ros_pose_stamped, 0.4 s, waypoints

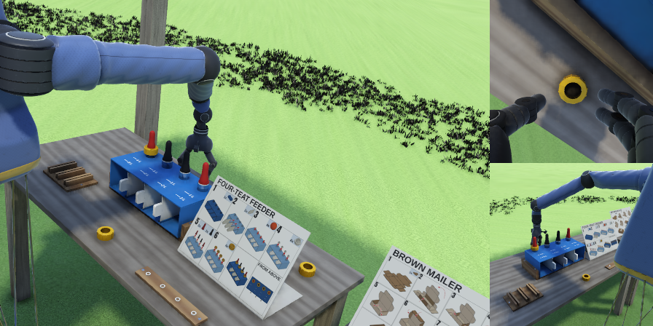R 949 -137 86, 0 0 -100, -41 91 0, 74, tips 0 -49 177, 15 48 179, -15 48 179. Base. Camera -664 -1280 1093, 79 45 -43, 55 -83 14
pose: {position: {x: 0.9486, y: -0.1368, z: 0.0859}, orientation: {x: 0.210, y: -0.978, z: -0.001, w: 0.000}}
gripper: {position: 0.0741}
thumb: {thumb_x: 0.0000, thumb_y: -0.0487, thumb_z: 0.1768}
index: {index_x: 0.0152, index_y: 0.0481, index_z: 0.1785}
middle: {middle_x: -0.0152, middle_y: 0.0477, middle_z: 0.1786}
base: {forward: 0.0000, left: 0.0000, turn_left: 0.000}

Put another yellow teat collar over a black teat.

pose: {position: {x: 0.9473, y: -0.1349, z: 0.0212}, orientation: {x: 0.210, y: -0.978, z: -0.001, w: 0.000}}
gripper: {position: 0.0746}
thumb: {thumb_x: 0.0000, thumb_y: -0.0490, thumb_z: 0.1768}
index: {index_x: 0.0152, index_y: 0.0483, index_z: 0.1785}
base: {forward: 0.0000, left: -0.0001, turn_left: 0.000}
